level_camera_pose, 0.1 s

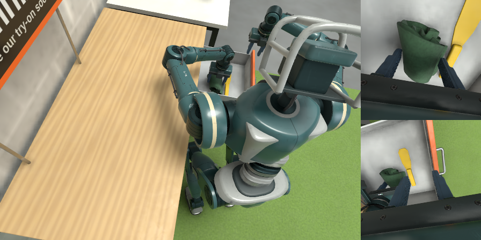R 445 783 832, -1 100 0, 99 1 -17, 44. L 289 956 771, 0 100 0, 99 0 -17, 72. Base. Camera 1002, 8 88 48, 100 -9 0
R611696458499600500599501483044 L572739443500600500599500483072 B500500500

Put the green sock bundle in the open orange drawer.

L572727443500600499599500483076
